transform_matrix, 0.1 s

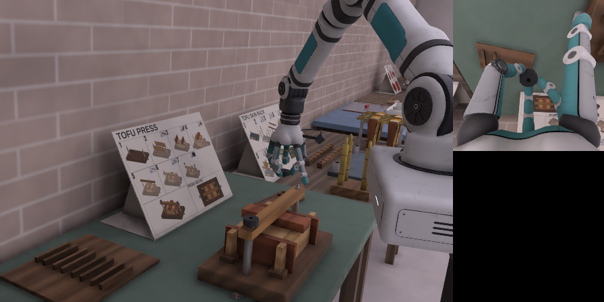R 361 -500 136, 0 -1 -100, 92 38 0, 28, tips 0 -23 146, 98 -32 142, 13 18 146, -12 17 146, -94 -30 143. Base. Camera 272 896 563, 19 -95 -26, -98 -21 7
matrix: -0.384 0.923 0.003 0.361 0.923 0.384 -0.010 -0.500 -0.010 -0.001 -1.000 0.136; gripper: 0.028; thumb: 0.000 -0.023 0.146; index: 0.098 -0.032 0.142; middle: 0.013 0.018 0.146; ring: -0.012 0.017 0.146; little: -0.094 -0.030 0.143
base: 0.000 0.000 0.000

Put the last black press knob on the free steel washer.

matrix: -0.637 0.771 -0.001 0.349 0.771 0.637 0.003 -0.455 0.003 0.001 -1.000 0.167; gripper: 0.013; thumb: 0.000 -0.012 0.141; index: 0.100 -0.033 0.139; middle: 0.007 0.009 0.141; ring: -0.007 0.009 0.142; little: -0.090 -0.029 0.145
